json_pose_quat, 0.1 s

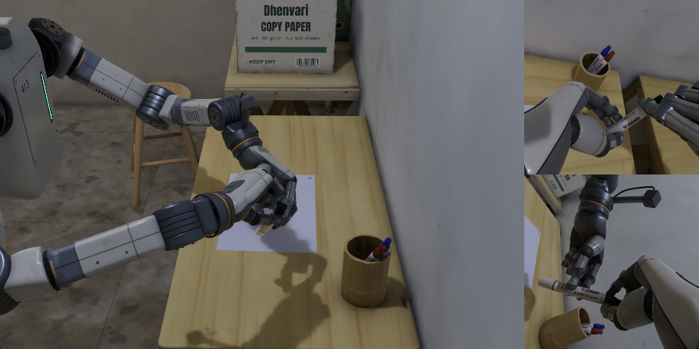R 552 -188 221, 66 30 -69, 19 82 54, 2, tips 15 35 124, 16 60 125, 7 45 63, -10 43 56, -22 42 51. L 538 -148 176, -10 -84 -54, -95 -8 30, 12, tips 15 -31 125, 24 -58 127, 6 -58 126, -10 -40 59, -21 -40 53. Camera 557 -998 819, -3 84 -54, 100 3 -1
{"right": {"position": [0.552, -0.188, 0.221], "rotation": [0.320, 0.187, 0.900, 0.231], "gripper": 0.002, "thumb": [0.015, 0.035, 0.124], "index": [0.016, 0.060, 0.125], "middle": [0.007, 0.045, 0.063], "ring": [-0.010, 0.043, 0.056], "little": [-0.022, 0.042, 0.051]}, "left": {"position": [0.538, -0.148, 0.176], "rotation": [0.411, 0.691, -0.541, 0.247], "gripper": 0.012, "thumb": [0.015, -0.031, 0.125], "index": [0.024, -0.058, 0.127], "middle": [0.006, -0.058, 0.126], "ring": [-0.010, -0.040, 0.059], "little": [-0.021, -0.040, 0.053]}}

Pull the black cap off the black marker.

{"right": {"gripper": 0.000, "thumb": [0.017, 0.051, 0.118], "index": [0.019, 0.045, 0.119], "middle": [0.006, 0.045, 0.063], "ring": [-0.011, 0.043, 0.056], "little": [-0.021, 0.041, 0.051]}, "left": {"rotation": [0.411, 0.690, -0.542, 0.247], "gripper": 0.015, "thumb": [0.015, -0.028, 0.125], "index": [0.025, -0.061, 0.127], "middle": [0.006, -0.061, 0.126], "ring": [-0.010, -0.040, 0.061], "little": [-0.021, -0.040, 0.055]}}
